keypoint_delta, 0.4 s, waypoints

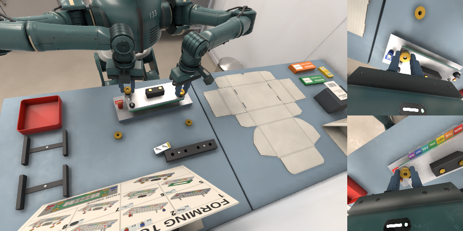R -94 505 432, 0 100 2, 100 0 10, 27. L 111 505 447, 0 100 0, -83 0 -55, 27. Base. Camera 1440, 13 83 54, 99 -16 0

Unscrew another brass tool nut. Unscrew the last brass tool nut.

R500500500532500473473500525 L499500500540500491464500510 B500500500
